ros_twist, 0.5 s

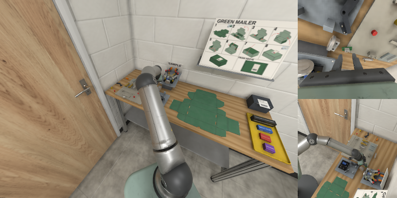R 754 -231 55, 45 -18 -88, 36 93 0, 31. Base. Head -21 44. Camera 9 121 627, 67 -26 -69, -36 -93 0

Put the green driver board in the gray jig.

twist: {linear: {x: 0.008, y: -0.002, z: -0.039}, angular: {x: 0.00, y: 0.00, z: -0.10}}
gripper: {position: 0.031}
cmd_vel: {linear: {x: 0.000, y: 0.000}, angular: {z: 0.000}}
head: {pan: 0.00, tilt: 0.00}
